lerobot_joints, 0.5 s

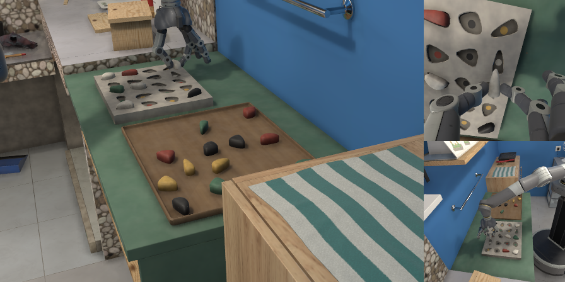R joints -8 75 -40 53 22 77 -12, 782 -110 85, 0 0 -100, 81 -59 0, 18, tips 0 -21 176, 30 94 176, 0 19 177, -30 96 176. Torso joints 886. Base. Camera -622 -1006 628, 78 44 -45, 46 -88 -5
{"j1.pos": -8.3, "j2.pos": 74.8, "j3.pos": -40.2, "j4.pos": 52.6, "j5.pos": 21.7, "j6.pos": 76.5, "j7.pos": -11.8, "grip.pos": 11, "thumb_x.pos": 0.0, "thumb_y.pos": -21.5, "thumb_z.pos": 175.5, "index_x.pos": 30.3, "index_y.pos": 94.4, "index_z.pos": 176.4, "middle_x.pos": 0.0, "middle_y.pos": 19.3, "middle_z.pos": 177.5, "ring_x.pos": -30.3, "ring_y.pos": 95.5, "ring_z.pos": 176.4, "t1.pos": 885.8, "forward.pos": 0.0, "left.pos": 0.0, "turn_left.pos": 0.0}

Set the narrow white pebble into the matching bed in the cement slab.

{"j1.pos": -7.1, "j2.pos": 79.9, "j3.pos": -40.0, "j4.pos": 43.4, "j5.pos": 21.4, "j6.pos": 78.6, "j7.pos": -7.7, "grip.pos": 2, "thumb_x.pos": 0.0, "thumb_y.pos": -15.4, "thumb_z.pos": 173.1, "index_x.pos": 30.3, "index_y.pos": 94.5, "index_z.pos": 176.3, "middle_x.pos": 0.0, "middle_y.pos": 8.2, "middle_z.pos": 173.6, "ring_x.pos": -30.3, "ring_y.pos": 95.4, "ring_z.pos": 176.4, "t1.pos": 885.9, "forward.pos": 0.0, "left.pos": 0.0, "turn_left.pos": 0.0}
